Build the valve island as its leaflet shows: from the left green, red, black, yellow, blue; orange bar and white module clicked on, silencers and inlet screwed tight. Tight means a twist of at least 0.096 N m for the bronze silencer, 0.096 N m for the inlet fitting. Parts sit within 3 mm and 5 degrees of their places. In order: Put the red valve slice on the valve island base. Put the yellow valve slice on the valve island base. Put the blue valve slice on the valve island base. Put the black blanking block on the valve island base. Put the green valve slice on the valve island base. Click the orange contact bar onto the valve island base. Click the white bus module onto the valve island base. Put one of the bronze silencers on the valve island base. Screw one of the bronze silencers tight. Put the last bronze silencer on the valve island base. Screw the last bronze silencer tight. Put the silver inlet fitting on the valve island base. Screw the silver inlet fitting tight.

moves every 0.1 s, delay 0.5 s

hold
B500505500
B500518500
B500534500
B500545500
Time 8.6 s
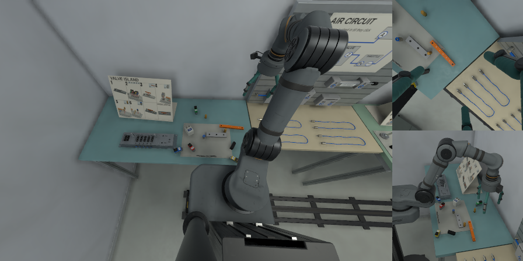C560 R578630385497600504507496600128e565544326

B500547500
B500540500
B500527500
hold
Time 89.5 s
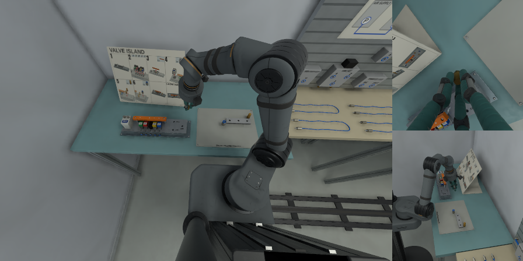C560 R484636361488597521599512504015e541545312

R497507498
hold
R500500500500500500500
hold
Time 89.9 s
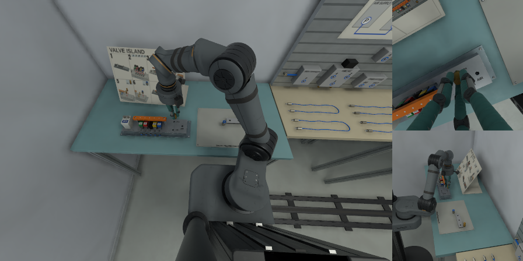C560 R468641351498600501598501522015e520551320

R500500500
hold
hold
R500503500
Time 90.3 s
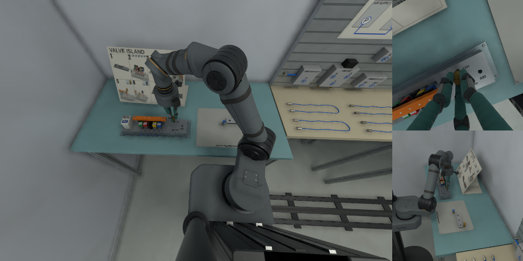C560 R467643350499600499597501524015e516553322

R501506500
R501506500
R500505500501500500500e500506500
R500505500e500506500
R500504499
hold
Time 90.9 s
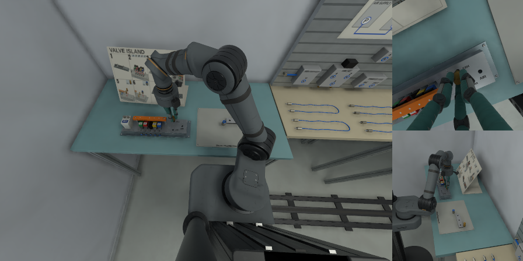C560 R467644350499600499597501524015e516553322

hold
R500502500499508500500
R500502500499518500500
R500502500500533500500
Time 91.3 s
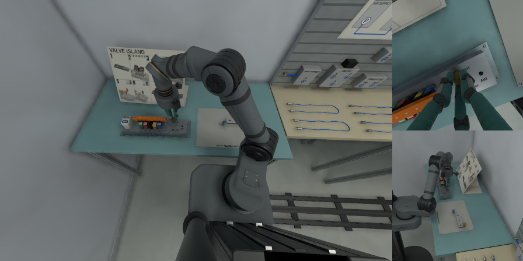C560 R467646350500600500597500524015e516555322

R500502499500547500500
R500502500500553500500
R500502500499554500500
R500502500499555500500
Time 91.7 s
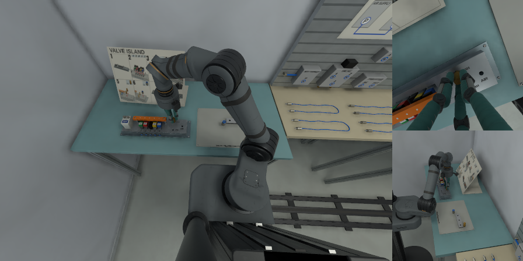C560 R467647350499600500598501519015e516555322

R500502500500555500500
R500502500500554500500
R500502500500554500500e501506500
R500502500500555500500
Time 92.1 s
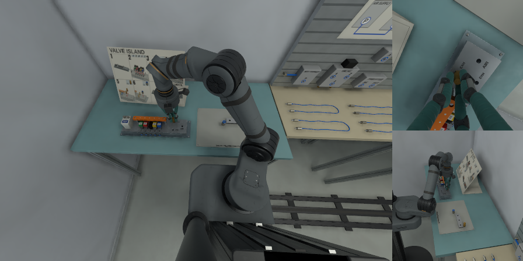C560 R467647350499600500590501457015e516555322

R500502500500555500500
R500502500499554500500
R500502500500554500500
R500502499500555500500
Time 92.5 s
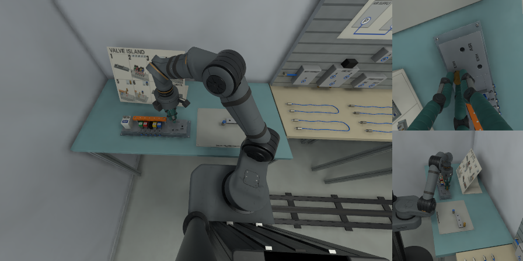C560 R467647350499600500529500404015e516556322

R500502499500555500500
R500502499500555500500e503506499
R500502500500554500500
R500502499500554501500
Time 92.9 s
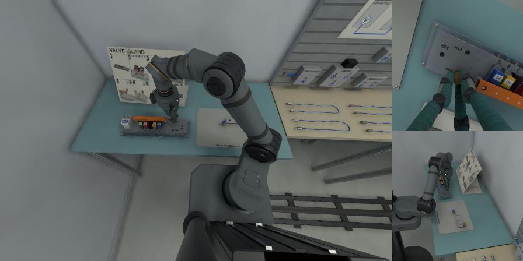C560 R467646350500600500449500414015e516557322

R500502499500555500500
R500501500500555500500
R500501500500555500500
R500501500500555500500
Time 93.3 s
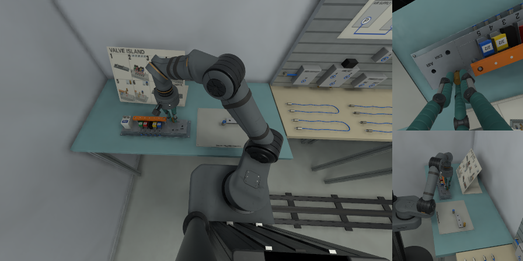C560 R467647350500600500402500480015e517559321

R500501500500554500500e500507499
R500501500500553500500
R500501500500554500500
R500501500500554500500
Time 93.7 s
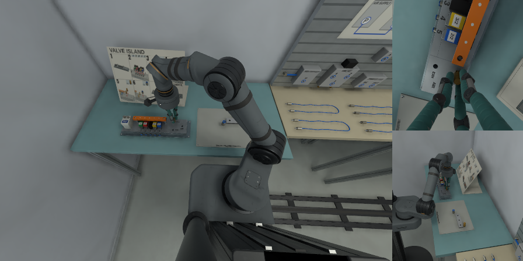C560 R467647350499600500419499558015e517560321

R500501500500550500510
R500501500500531500508
hold
R500500500500501500500
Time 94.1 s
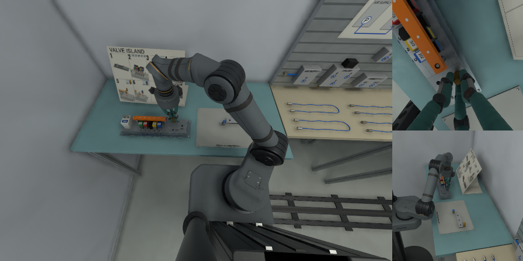C560 R467646350499600500489500599015e517562321

R500500500500496500500
R500500500500477500500
R500500500500456500500
R500500500500447500500e500498500
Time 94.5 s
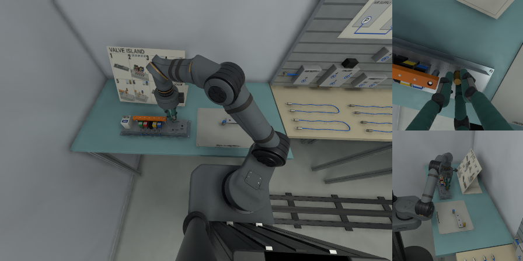C560 R467647350500600500554500584021e518563321

R500500500500445500500
R500500500500445500500
R500500500500446500500
R500500500500446500500
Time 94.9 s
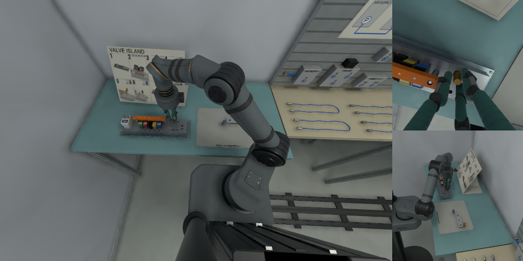C560 R467647350499600500542500591023e518563321

R500500500500446500500
R500500500500446500500
R500500500500446500500
R500500500500445500500e500500501
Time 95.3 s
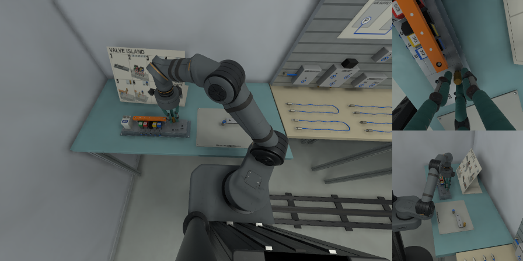C560 R467647350499600500461500592023e517561321

R500500500500445500500
R500500500500446500500
R500500500500446499500
R500500500500446499500
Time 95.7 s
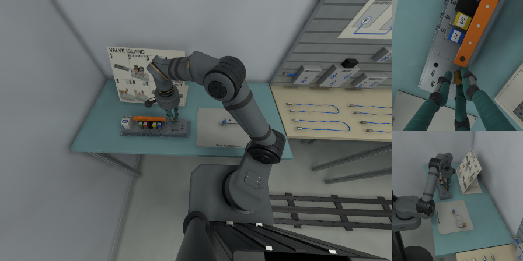C560 R467647350499600500406499533023e517559321

R500500500500446500500
R500500500500446500500
R500500500500445500500
R500500500500445500500
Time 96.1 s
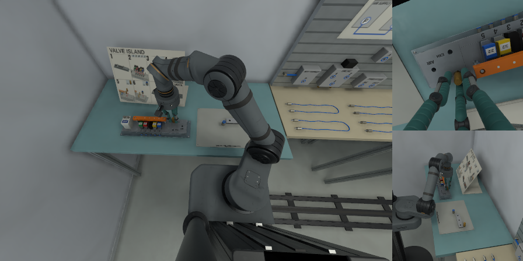C560 R467647350499600500412499452023e517558321

R500500500500446500500e499501501
R500500500500446499500
R501500500500446499500
R500500500500446500500
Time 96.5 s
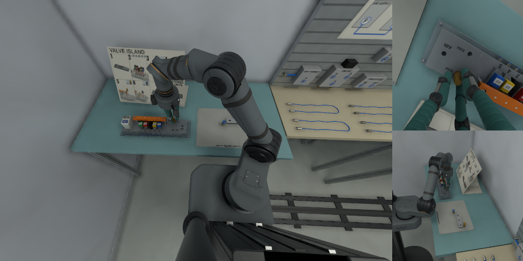C560 R467647350499600500477500403023e516557322

R500500500500446500500
R500500500500445500500
R500500500500449500500
R499500500500469500500
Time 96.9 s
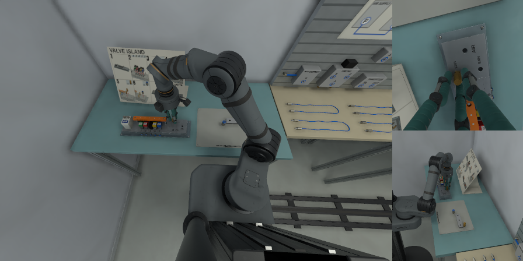C560 R467647350499600500557500418023e516556322

R500500500500490500500
hold
R501500500500500500489
hold
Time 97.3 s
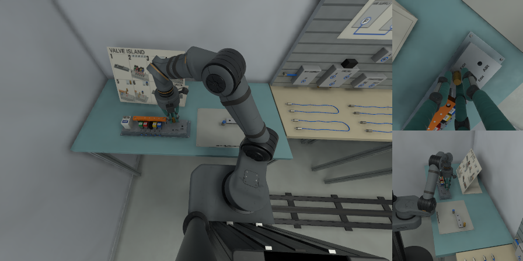C560 R467647350499600500599501487023e516555322

hold
hold
R500500499500501500494
hold
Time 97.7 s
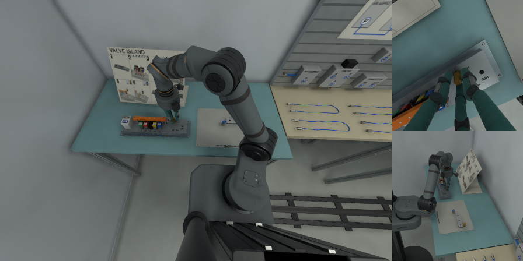C560 R467647350499600500599501515023e516554322

hold
hold
R500500499500523500500e500503500
R500500499500546499500
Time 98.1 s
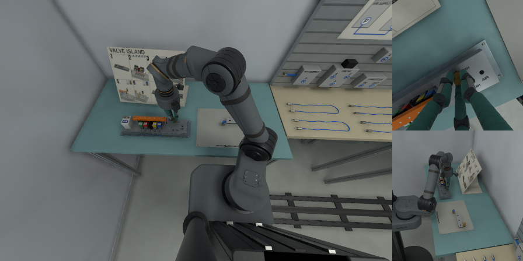C560 R467647350499600500599501515016e516554322

R500500499500553500500
R500500499500554500500
R500500500499554500500
R500500500499555500500e502506501
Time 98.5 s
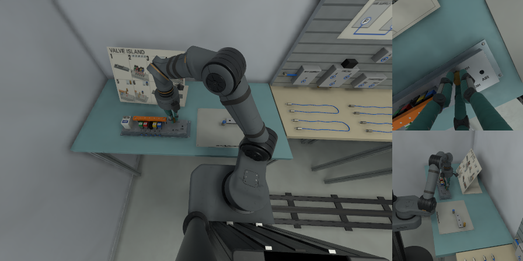C560 R467647350499600500600501510015e516554322

R500500499500555500500
R500500499500555500500
R500500500500554500500
R500499500500554500500
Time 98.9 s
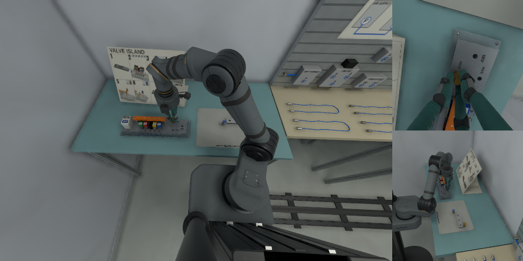C560 R467647350500600500576501434015e516555321

R500499500500555500500
R500499499500555500500
R500499499500554500500
R500499500500554500500
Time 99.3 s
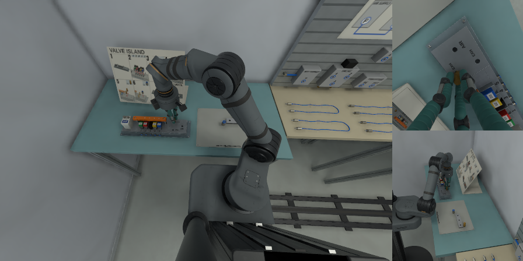C560 R467647350500600500501500400015e516557322

R500499500500555500500
R500499500501555500500e503507499
R500499500501554500500
R500499500500554500500
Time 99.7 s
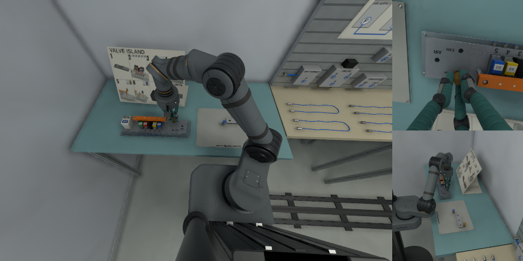C560 R467647350500600500427500432015e516558322

R500499500500554500500
R500499500500554500500
R500499500501555500500
R500499500501555500500
